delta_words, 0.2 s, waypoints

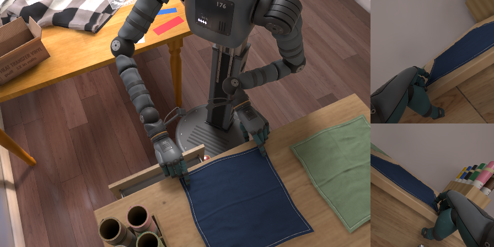R -28 912 326, 29 79 -54, 36 -61 -71, 42, tips 15 8 124, 15 87 125, 6 44 74, -10 40 66, -22 39 60. L 216 914 429, 26 85 -46, -38 53 75, 56, tips 15 1 125, 15 -97 124, 6 -43 74, -10 -40 66, -22 -39 60. Camera 1779, -2 87 50, 100 2 0

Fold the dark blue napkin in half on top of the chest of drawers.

R down 2 away 1 tipaway 1 close 1t500500500i500499500m500500500r500500499l500500500 L down 3 tipaway 1 tipleft 1 close 2t500500500i500504501m500500499r500499499l500500500
